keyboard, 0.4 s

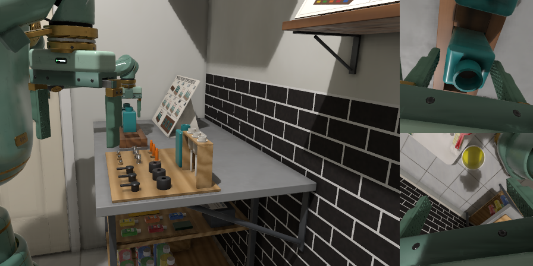R -178 118 460, -1 100 0, -96 0 29, 110. L -300 257 1368, 1 100 1, 95 -1 30, 74. Base. Camera 375, 1 23 97, 100 -3 0

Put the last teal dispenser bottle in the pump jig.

L> d2 r21 s2
